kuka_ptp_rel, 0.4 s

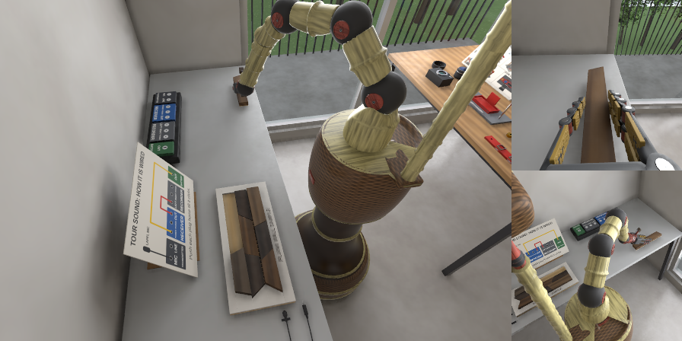R joints 52 45 44 68 -126 40 -25, 395 -696 65, -1 -83 -55, -100 -1 3, 48. Torso joints 307. Base. Camera 544 640 960, -11 -63 -77, -98 17 0

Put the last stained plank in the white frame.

PTP_REL {A1 -8.50, A2 -1.96, A3 -4.75, A4 4.77, A5 26.63, A6 8.45, A7 -7.12}
GRIP(38.9)
